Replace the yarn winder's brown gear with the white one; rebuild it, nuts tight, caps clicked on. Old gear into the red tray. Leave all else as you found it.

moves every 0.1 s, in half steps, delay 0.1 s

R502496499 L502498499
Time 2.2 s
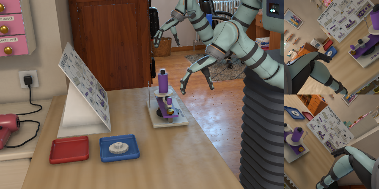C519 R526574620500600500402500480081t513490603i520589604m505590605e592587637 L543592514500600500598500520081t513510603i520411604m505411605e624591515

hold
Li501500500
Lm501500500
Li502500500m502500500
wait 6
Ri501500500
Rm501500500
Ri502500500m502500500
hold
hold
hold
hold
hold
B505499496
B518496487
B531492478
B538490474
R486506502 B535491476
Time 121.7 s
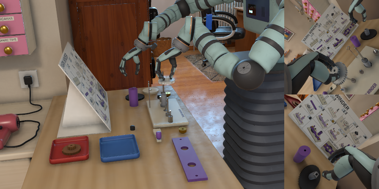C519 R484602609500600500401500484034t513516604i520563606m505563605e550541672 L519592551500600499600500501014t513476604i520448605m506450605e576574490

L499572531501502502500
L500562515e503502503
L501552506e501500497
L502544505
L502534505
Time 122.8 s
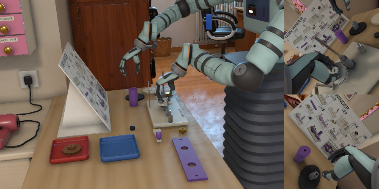C519 R484602609500600500401500484034t513516604i520563606m505563605e550541672 L518616561500600500600500500014t513476604i520448605m506450605e578577495

L503498497
hold
Lt501485496
hold
hold
hold
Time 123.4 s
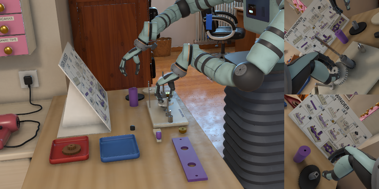C519 R484602609500600500401500484034t513516604i520563606m505563605e550541672 L518616560500600500600500500015t512476604i520448605m506450605e578577494

hold
hold
L502502499
L504506498
L504508498
L502508499
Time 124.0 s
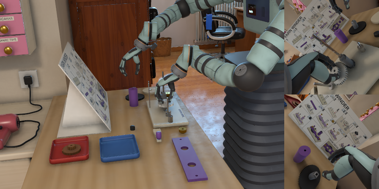C519 R484602609500600500401500484034t513516604i520563606m505563605e550541672 L518618560500600500600500500015t512476604i520448605m506450605e578577495

hold
hold
hold
L503506497
L503516497
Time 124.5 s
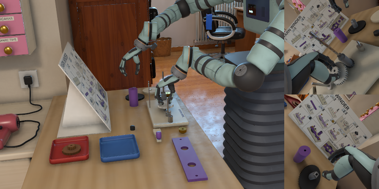C519 R484602609500600500401500484034t513516604i520563606m505563605e550541672 L518619560500600500600500500015t512476604i520448605m506450605e578577495

L502518499
L502514499
L502508499
Lt503484495
hold
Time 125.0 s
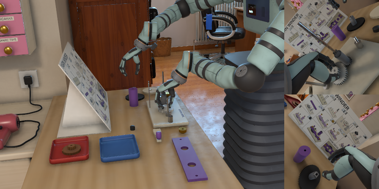C519 R484602609500600500401500484034t513516604i520563606m505563605e550541672 L518623560500600500600500500015t512476604i520448605m506450605e579578495

hold
R502500499t500495500i500505500m500505500 L504496498t501492498i499505498m500503499
R504504500t500491500i500509500m500509500 Lt499500500i500501500m500500501
R506508499t500491500 L502496499t500501500i500499500m500499500
R507510501 Lt500502500i500499500m500498500
R505512502500502500500 Lt500502500i500498500m500498499
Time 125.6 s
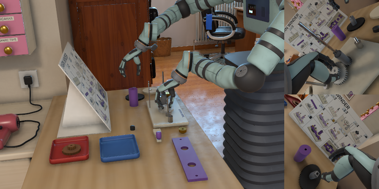C519 R484603609500600500401500484048t513509605i520570606m506570605e550542672 L518623560500600500600500500017t512478605i520447605m506449606e579578495

R505514502 L502494499t500502500i500497500m500497500
R507518501 L503474497t500507500i500491500m500489500
R508518503 L504452494t500512500i500486500m500484500e491490491
R507516501500502500500 L504434480500498500500t500517500i500482500m500481500
R507516501 L505422463t500519500i500481500m500481500
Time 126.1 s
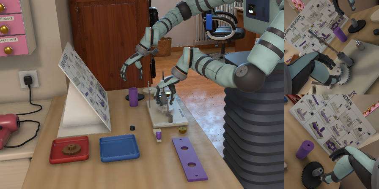C519 R486609610500600500401500485052t513507604i520572606m506572605e552544672 L518618560500600500600500500032t512484605i520439605m506439605e579577494

R505514502 L508428437500498500500t500519500i500481500m500482500
R505510502 L512440411500496500500m500486500e517484431
R506508499 L514454392499496498500i500493499
R504506500 L517470382499496498500
R503506501 L518484377
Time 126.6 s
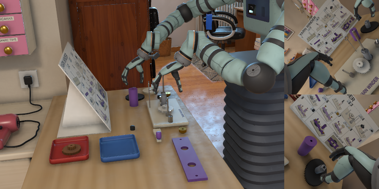C519 R487613611500600500401500485052t513507604i520572606m506572605e553547672 L521601541500600500600500503080t512507604i520414605m506414606e583573479

R504504500 L518496375499496498500
L518508375499496498500
L517516378500496500500e568456423
L517524382500496500500e568454433
L516532385
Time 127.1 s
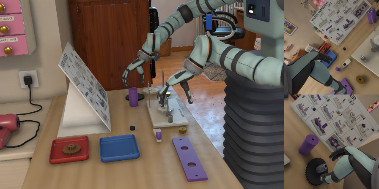C519 R487614611500600500401500485052t513507604i520572606m506572605e553548672 L525601507500600501600500506081t512508604i520414605m506413606e600564454

L515542390498496501500
L515554398
L513560419500496500500
L509558443
L506550469
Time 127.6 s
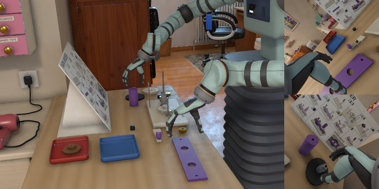C519 R487614611500600500401500485052t513507604i520572606m506572605e553548672 L528615478500600501600500509081t512508604i520414605m506413606e616556445

L503538488498498501500
R501498502 L503520497
hold
hold
hold
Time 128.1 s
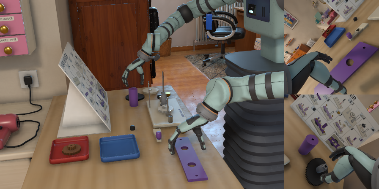C519 R487614611500600500401500485052t513507604i520572606m506572605e553548672 L529624474500600500600500510081t512508604i520414605m506413606e618559446

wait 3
R502496499 L502496504
hold
R502498499 L501496502
hold
hold
R503514501500502500500t500504500i500499500m500497500 L503510501t501496501i500505501m500502500
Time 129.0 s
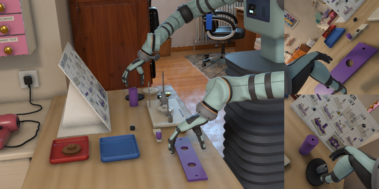C519 R487615611500600500401500485052t513507604i520572606m506572605e553548672 L529623474500600500600500510081t512508604i520414605m506413606e617559447

R503532501t500506500i500496500m500495500 L503522501500502500500t501490501i500510501m500508500
R503536501m500495500 L503524501t500487500i500514500m500511499
R502530499t500505500m500495500 L503520501i500511500m500511500
R503516501t500504500i500495500m500495500 L501510502t500492499i500510500m500512500
Rt500504500m500495500 Lt500490500i500510500m500512500
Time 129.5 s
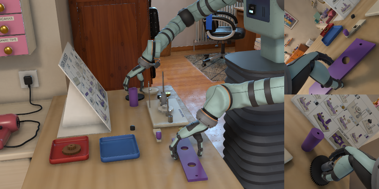C519 R487623611500600500401500486042t513513604i520568606m505566605e553552669 L529629474500600500600500509056t513495605i520428605m506424605e617562448

Rt500504500i500495500m500495500 Lt500494500i500501500m500511500
Rt500504500i500494500m500495500 Lt500492500i499502500m500499500
Rt500504500i500494500m500495500 Lt501481498i499506499m500502499
R500498500t500504500i500494500m500495500 Lt502471495i499513498m499507498
Rt500504500i500493500m500495500 Lt502471494i499514498m499511498
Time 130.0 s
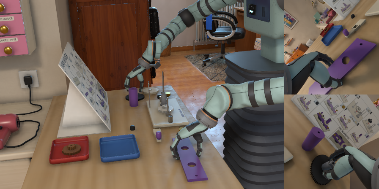C519 R487623611500600500401500486028t513518605i520560606m505559605e554553669 L529629474500600500600500509050t512491605i520429605m506429605e617562449

Rt500504500i500493500m500495500 Lt503471494i499517498m499513498
Rt500504500i500493500m500494500 L502498499
Rt500505500i500493500m500494500
Rt500505500m500494500 Li498517498
Rt500506498i500496498m500498498
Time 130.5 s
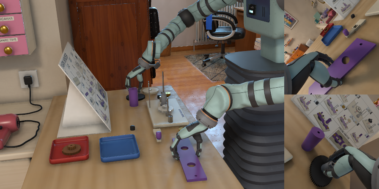C519 R487623611500600500401500486017t513522605i520551606m506552606e554553669 L529629474500600500600500509048t512490605i521430605m505429605e617562448

Rt501516495i499492496m499494496
Rt502526490i498488495m499490494
Rt503525490
Rt502521493i498490497
Rt502514496i498493498m500492497
